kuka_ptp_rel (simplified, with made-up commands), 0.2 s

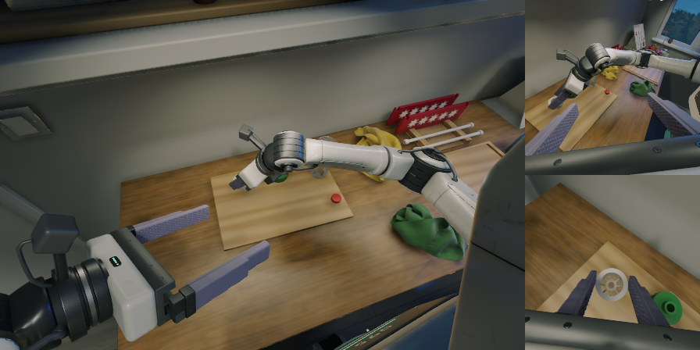R joints 73 20 -72 94 -128 78 44, 584 0 966, 49 24 -84, 43 -90 -1, 59. L joints 57 80 -31 136 -52 51 1, 344 104 1189, 24 -86 -44, -84 -41 35, 128. Torso joints 379. Base. Camera 182 122 1539, 54 -25 -80, -41 -91 1

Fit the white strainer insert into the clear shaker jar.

R: PTP_REL {A1 1.22, A2 5.07, A3 2.04, A4 6.28, A5 0.46, A6 6.01, A7 6.55}
R: GRIP(54.8)
